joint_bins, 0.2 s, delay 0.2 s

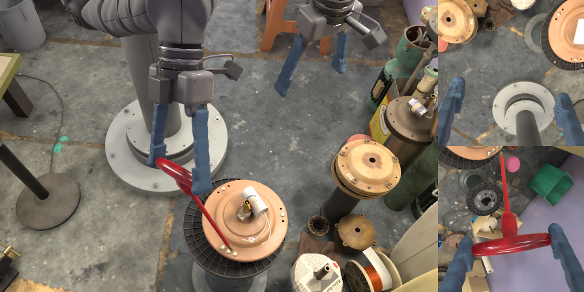R joints 18 -8 -6 103 6 -119 -57, 580 -265 831, 40 -42 -81, 91 13 39, 103. L joints 53 16 -58 81 95 -127 83, 562 73 807, 0 0 -100, -23 -97 0, 124. Camera 833 -390 1316, -42 35 -83, 64 77 0

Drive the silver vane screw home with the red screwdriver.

140 130 123 115 135 120 110 192 128 128 128 128 128 128 128 255
